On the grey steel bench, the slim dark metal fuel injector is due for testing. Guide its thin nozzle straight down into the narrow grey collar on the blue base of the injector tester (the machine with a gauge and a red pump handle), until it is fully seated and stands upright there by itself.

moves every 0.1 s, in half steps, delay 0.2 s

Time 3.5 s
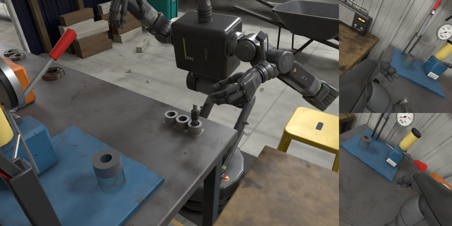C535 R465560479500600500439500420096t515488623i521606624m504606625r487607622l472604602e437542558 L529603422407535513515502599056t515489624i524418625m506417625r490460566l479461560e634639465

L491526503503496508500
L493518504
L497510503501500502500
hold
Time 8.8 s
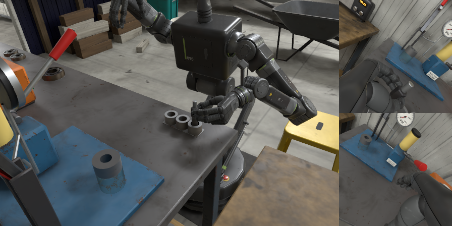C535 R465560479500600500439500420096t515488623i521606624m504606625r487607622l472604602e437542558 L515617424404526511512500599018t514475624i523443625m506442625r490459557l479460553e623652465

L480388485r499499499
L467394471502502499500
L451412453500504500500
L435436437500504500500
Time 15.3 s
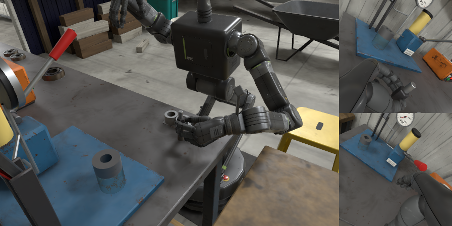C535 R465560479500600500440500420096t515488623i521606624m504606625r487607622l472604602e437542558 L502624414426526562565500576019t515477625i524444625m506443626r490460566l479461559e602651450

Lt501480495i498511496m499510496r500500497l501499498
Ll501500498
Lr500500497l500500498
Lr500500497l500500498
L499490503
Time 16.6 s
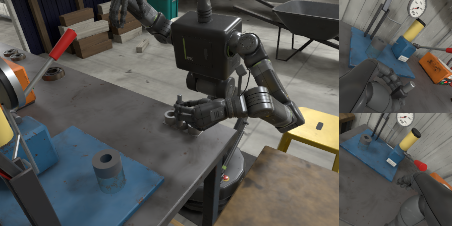C535 R465560479500600500439500420096t515488623i521606624m504606625r487607622l472604602e437542558 L501603413426526562564500577017t514476624i524444625m506443626r490459557l478459552e598641442

L444428447500480500500
L432452436500478500500
L428472429500476500500
L425486426500476500500t504479495r500499500
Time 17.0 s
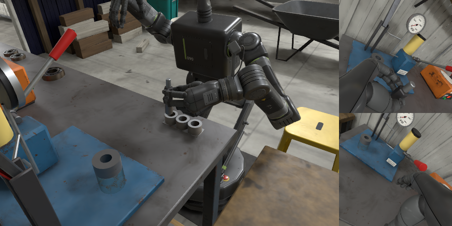C535 R465560479500600500439500420096t515488623i521606624m504606625r487607622l472604602e437542558 L491589402420526553555500583017t514476624i524444625m506443626r490458556l478458551e587631435

L425494426500474500500
L423496427498474501500
L423498427498474501500
L422498425500474500500
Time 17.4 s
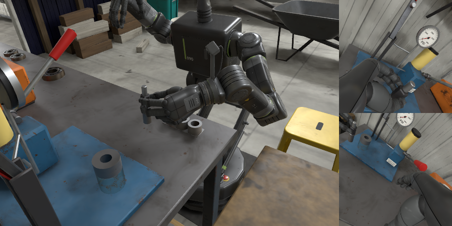C535 R465560479500600500439500420096t515488623i521606624m504606625r487607622l472604602e437542558 L477587387412526540542500591017t515476625i524444625m506443626r490457556l478458551e574625433

L422500425500476500500
L426504430500478500500
L436510441498480501500
L454516456498484501500
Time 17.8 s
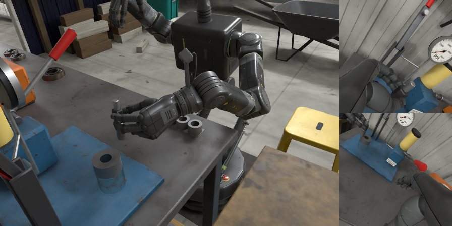C535 R465560479500600500439500420096t515488623i521606624m504606625r487607622l472604602e437542558 L462587371407526527528500596017t515476625i524444625m506443626r490457556l478458551e558616433

L472522473
L487520487
hold
L501502502
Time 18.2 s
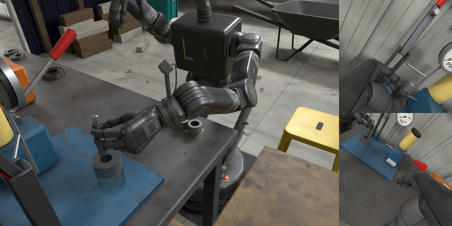C535 R465560479500600500440500420096t515488623i521606624m504606625r487607622l472604602e437542558 L455591364406526521522500598017t515476625i524444625m506443626r490457556l478458551e551612435

hold
hold
hold
hold
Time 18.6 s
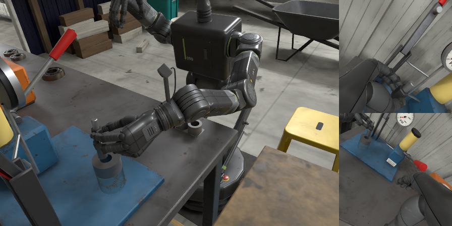C535 R465560479500600500439500420096t515488623i521606624m504606625r487607622l472604602e437542558 L455592364406526520521500598017t515476625i524444625m506443626r490457556l478458551e551613435

hold
L502494506
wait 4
L503500503502500499500
L504504505504500501500
L504506507506500500500
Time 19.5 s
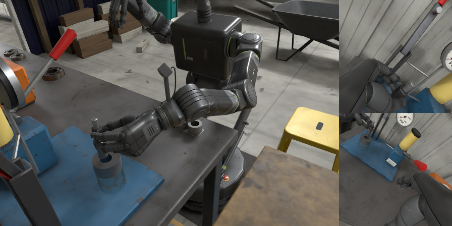C535 R465560479500600500439500420096t515488623i521606624m504606625r487607622l472604602e437542558 L455592364406526520521500598017t515476625i524444625m506443626r490457556l478458551e551613435

L504506507506500500500
L502508506504500499500
L501510504
L501508504
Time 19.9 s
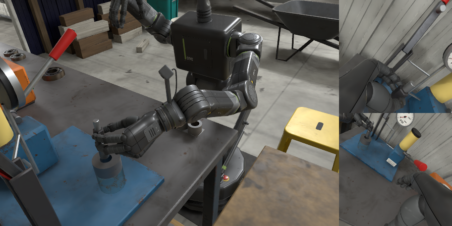C535 R465560479500600500440500420096t515488623i521606624m504606625r487607622l472604602e437542558 L456594365406526521521497598017t515476625i524444625m506443626r490457556l478458551e552614435

L501508504
L501508504
L501508504
L501508504
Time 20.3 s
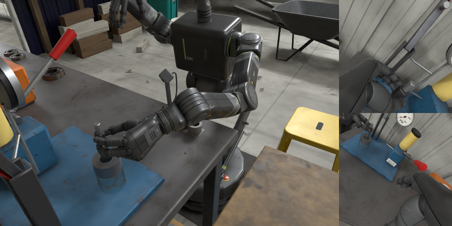C535 R465560479500600500439500420096t515488623i521606624m504606625r487607622l472604602e437542558 L456596365406526521521496598017t515476625i524444625m506443626r490457556l478458551e552616435

L501508504t504479494i497509497
L501508502
L501508502
L501508504
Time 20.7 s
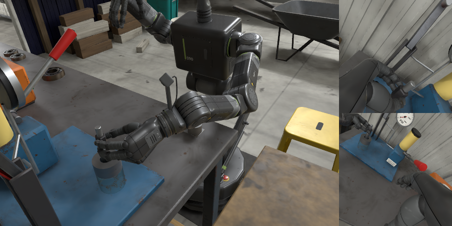C535 R465560479500600500440500420096t515488623i521606624m504606625r487607622l472604602e437542558 L456599365406526521521496598017t516476625i524444626m506443626r490457556l478458551e552618435

L501508504
L501508504
L501508504e504502499
L501510504e504502499
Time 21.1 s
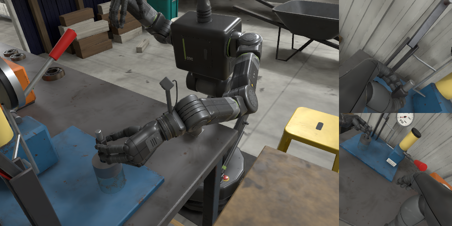C535 R465560479500600500439500420096t515488623i521606624m504606625r487607622l472604602e437542558 L456601365406526521521496598017t516475625i523443626m506443626r490457556l478458551e553619435

L501508504
L501508504
L501508504
L501508502
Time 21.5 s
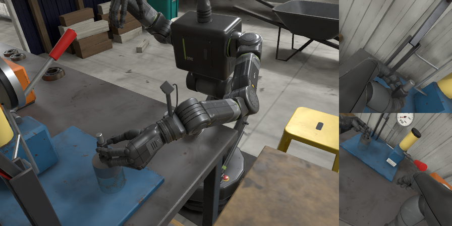C535 R465560479500600500440500420096t515488623i521606624m504606625r487607622l472604602e437542558 L456603365406526521521496598017t516475625i523443626m506443626r490457556l478458551e554620435

L501510502
L501496504t501480494i499511496m499510495
hold
L499496503
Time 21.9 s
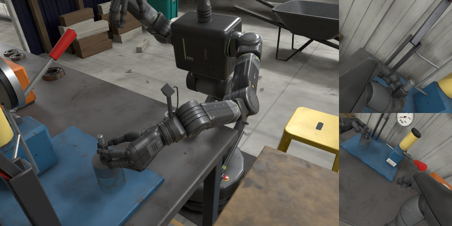C535 R465560479500600500440500420096t515488623i521606624m504606625r487607622l472604602e437542558 L456604365406525521521497598017t517475625i523443626m506443626r490457556l478458551e554621435

hold
hold
hold
Lt501483496i498508497m500507496
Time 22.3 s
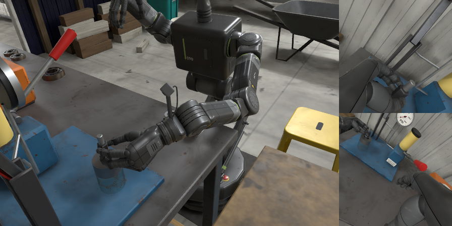C535 R464560479500600500439500420096t515488623i521606624m504606625r487607622l472604602e437542558 L456604365406526521521496598017t516476624i525444626m506443625r490457556l478458551e553620435

Lt500494499i499503499m500503499
Lt500501500i500499500m500499500
Lt500501500
Lt500501500i500498500m500498500
Lt500502500i500497500m500498500
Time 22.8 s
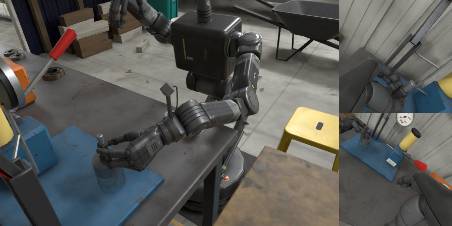C535 R465560479500600500440500420096t515488623i521606624m504606625r487607622l472604602e437542558 L456604365406526521521496598021t516478625i525442626m506442626r490457556l478458551e553620435

Lt500504500i500494500m500494500r500500501l500500501
Lt500506500i500487500m500488500r500502504l500502503
Lt500504500r500501503l501502505
Lt500501500r500502506l500501503
Lt500497500i499498500l501502503
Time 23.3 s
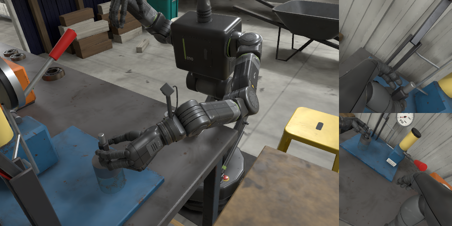C535 R465560479500600500439500420096t515488623i521606624m504606625r487607622l472604602e437542558 L456604365406526521521496598035t516483625i524433626m506433626r490458558l478459553e553620435

Lt500496500r500500504l501501503
Lt499498500i500498500m500497500r500500502l501501504
L509490501t499505500i500492500m500492500r500500502l500500502
L518482498t499509500i500490500m500490500r500500502l500500502
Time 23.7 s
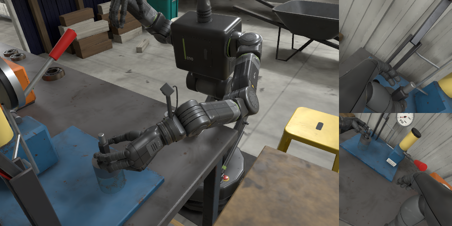C535 R465560479500600500440500420096t515488623i521606624m504606625r487607622l472604602e437542558 L456604365406526521521496598037t516481625i524429626m506429626r490459564l479461557e553620435

L534468495t500507500
L544460494r500500501
L554448499
L558442508
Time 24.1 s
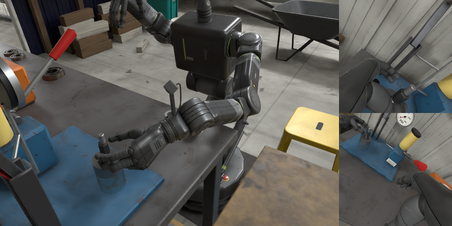C535 R465560479500600500440500420096t515488623i521606624m504606625r487607622l472604602e437542558 L460600364406526521521496598054t515488625i524419626m506419626r490459566l478461560e557619434

L554442522
L542448532
L530458532
L520466529
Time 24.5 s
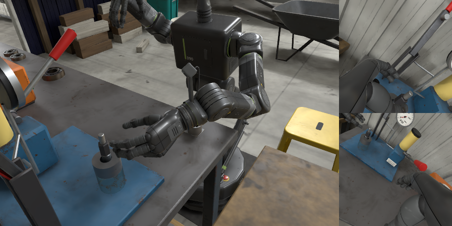C535 R465560479500600500440500420096t515488623i521606624m504606625r487607622l472604602e437542558 L470590366406526521521496598055t515489625i524418626m506419626r490460566l478461560e565618432

L512480517
hold
hold
L499498504
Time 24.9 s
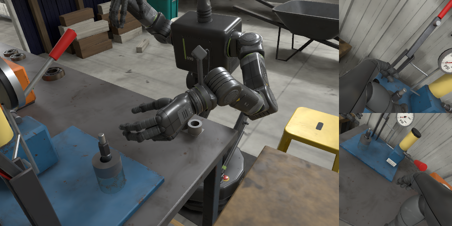C535 R465560479500600500439500420096t515488623i521606624m504606625r487607622l472604602e437542558 L474585370406526521521496598055t515489625i524418626m506419626r490460566l478461560e568618432

hold
hold
hold
hold
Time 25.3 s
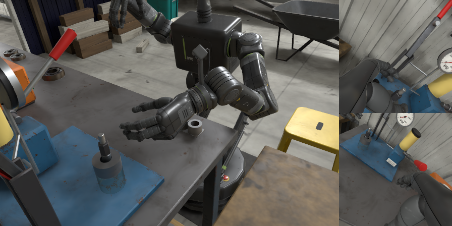C535 R465560479500600500439500420096t515488623i521606624m504606625r487607622l472604602e437542558 L474585370406526521521496598055t515489625i524418626m506419626r490460566l478461560e568619432

hold
hold
hold
hold
